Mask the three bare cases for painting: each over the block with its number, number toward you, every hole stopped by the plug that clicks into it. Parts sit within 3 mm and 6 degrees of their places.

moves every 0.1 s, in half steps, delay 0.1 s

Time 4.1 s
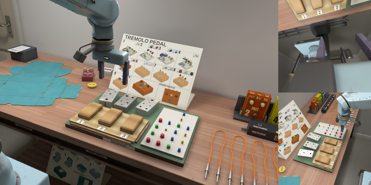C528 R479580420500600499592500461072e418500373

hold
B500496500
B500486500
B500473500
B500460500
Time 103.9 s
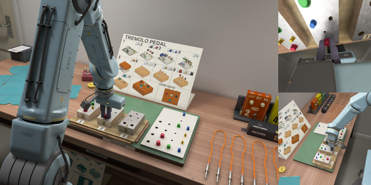C528 R477628436500600500592500461012e465511388

hold
hold
R500492500
R499474502
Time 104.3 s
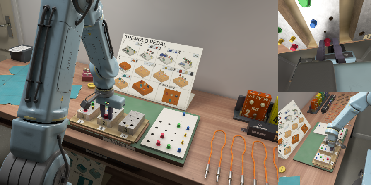C528 R477628436500600500592500460020e465511388

R511466498
R537468489
R564480481500500500494
R584490473
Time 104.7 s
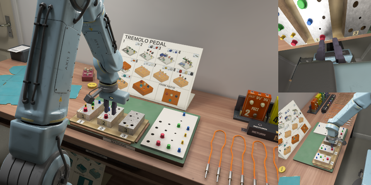C528 R483621434500600500592500460020e466508383

R593496471
R598498470
R598500470
R598502470
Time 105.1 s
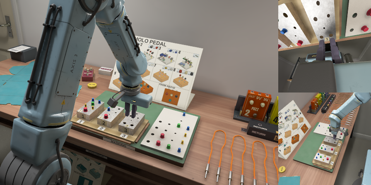C528 R503620428499600500592501461014e474508380

R596500469
R598500470499500497500
R595504471
R595512471
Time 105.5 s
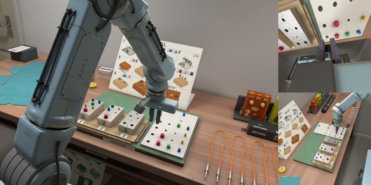C528 R525621421500600500592500461014e484511379

R593524471
R583538475
R567542480
R546538486
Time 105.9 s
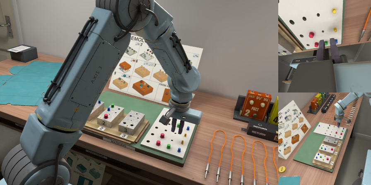C528 R544627415500600500592500461014e496516380

R526524491
R509510497
hold
hold
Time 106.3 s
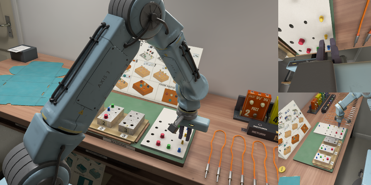C528 R549631414500600500592500461014e502520381

R500500500
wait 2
R500516500
R500530500
R502526501
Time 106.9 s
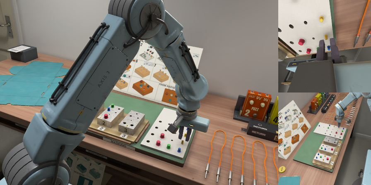C528 R549632413500600500592500461014e503521381

R502512501502500501487
R503504499
R504502498500500500500
hold
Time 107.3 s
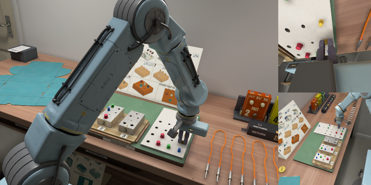C528 R549636414500600500592500461007e505523382

hold
hold
hold
R500486500
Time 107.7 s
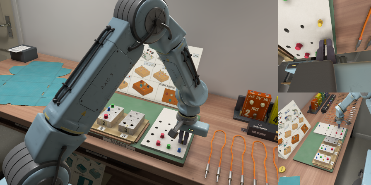C528 R549636413500600500592500461005e505523382

R494468501
R474458509
R453456519
R429462529
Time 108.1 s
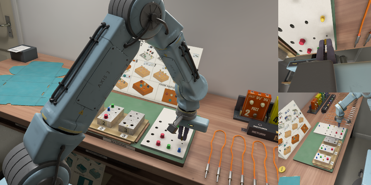C528 R547630414500600500592500461005e501519381

R413470535
R405482539
R402494540
R401500541
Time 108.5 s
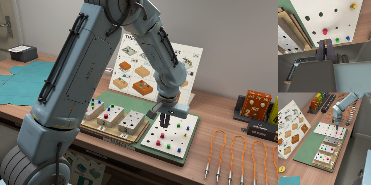C528 R529624421500600500592500461005e489513381

R400500540
R401500538
R403500538
R405500539
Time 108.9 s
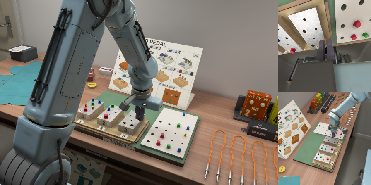C528 R505624431500600500592500461005e475511385

R409500537
R421502533
R436502526
R455504520
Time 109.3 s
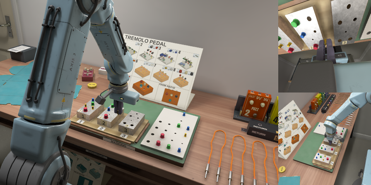C528 R488624438501600500592500461005e469511387

R472504512
R487502505
hold
hold
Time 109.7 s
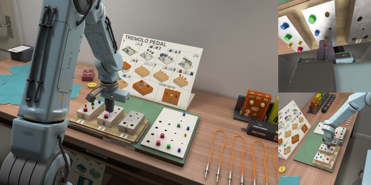C528 R481624441500600500592500461005e465511389

hold
hold
R500506500
R500512500
R500514500
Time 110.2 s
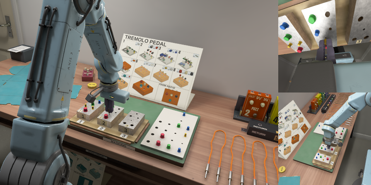C528 R481625441500600500592500461005e466511389

R500514500
R500522500
R500528500
R500526500
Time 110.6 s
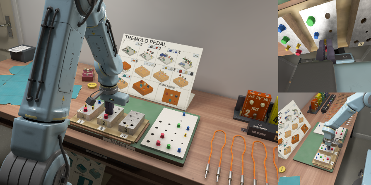C528 R481628441501600501592500461006e466513392

hold
R500512500
R500502500
R500500500
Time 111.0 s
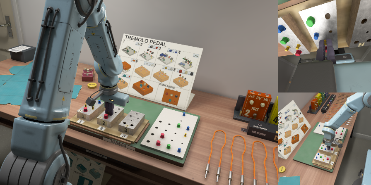C528 R481628441501600500592500461005e466513392

hold
hold
R500500500500500500510
R500500500500500500508
hold
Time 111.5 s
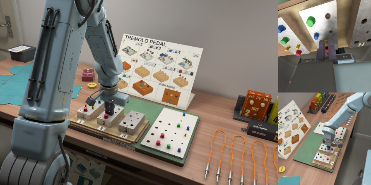C528 R481628441500600500592500461013e466513391

hold
R500492500
R499474502
R514464505
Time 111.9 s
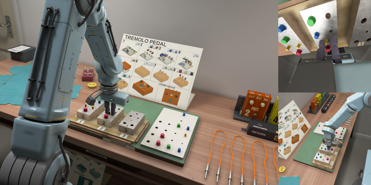C528 R481627441500600500592500461014e466512391

R539468510
R568480518
R591490524
R602498524
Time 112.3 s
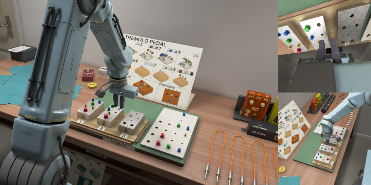C528 R491620444500600500592500461014e469511389

R605500524
R604500525
R604500525500500500500
R605500524
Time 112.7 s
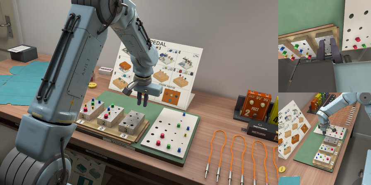C528 R514620450500600500592500461014e480517393

R602500524
R604504525
R602510524
R599522522
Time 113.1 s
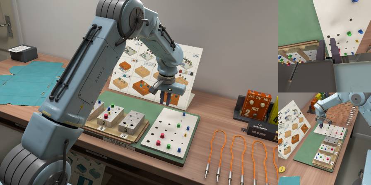C528 R537621455500600500592500461014e493526399

R592538522
R572544518
R551540514
R529526508
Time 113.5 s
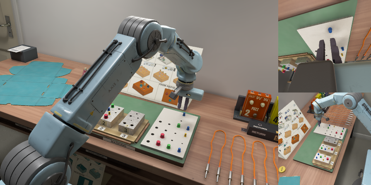C528 R555629459500600499592500461014e505539404

R511512502
hold
hold
hold
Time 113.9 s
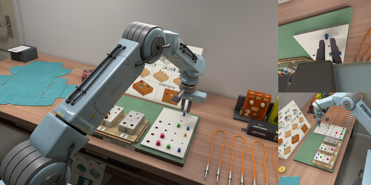C528 R558631460500600500592500461014e508543406

hold
R499516502
R501530503
R502528501
R501514498500500500486
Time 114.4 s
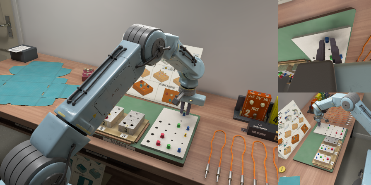C528 R558636460500600500592500461014e509545406

R501504498
R503500499
hold
hold
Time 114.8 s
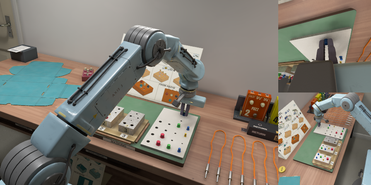C528 R558636460500600500592500461008e509546407

hold
hold
hold
R500484500
R496468499
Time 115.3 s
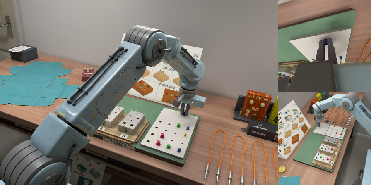C528 R558636460500600500592500461007e509546407

R475458495
R449458489
R425460485
R409468481
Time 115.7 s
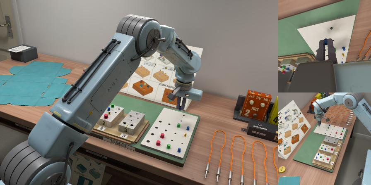C528 R550627458500600500592500461007e505539404

R400482480
R397492480
R397498480
R398500479
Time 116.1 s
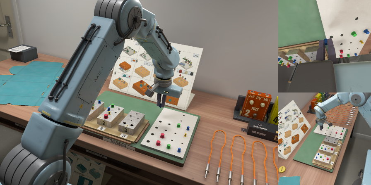C528 R529624454500600500592500461007e492526399

R398502479
R398502479
R400500480
R404500480
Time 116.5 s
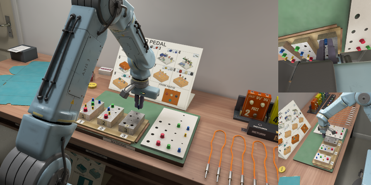C528 R506624449500600500592500461007e480518395

R416502484
R431502487
R454502490
R471504492
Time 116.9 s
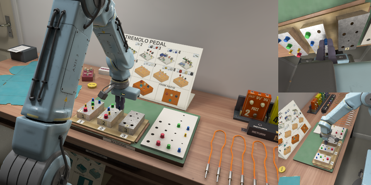C528 R489624446500600500592500461007e470514392

R487504498
hold
R500500500
hold
hold
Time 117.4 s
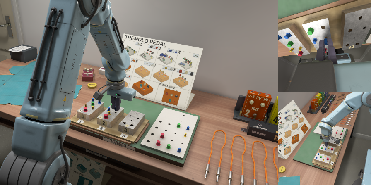C528 R486624445500600500592500461007e468513392

R500506500
R498512499
R498514499
R500514500
R502522501
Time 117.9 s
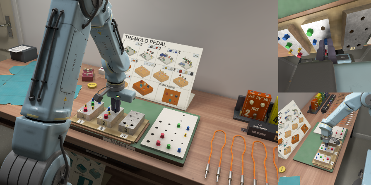C528 R486626445500600500592500461007e469514393

R502526501
R500528500
R500524500
R500512500
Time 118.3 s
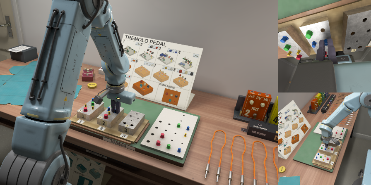C528 R486628445501600501592500461008e469515394

R500502500
R500500500
hold
hold
R500500500500500500510
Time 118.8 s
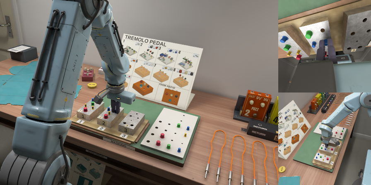C528 R486628445500600500592500461007e469515394

R500500500500500500506
hold
hold
R500490500
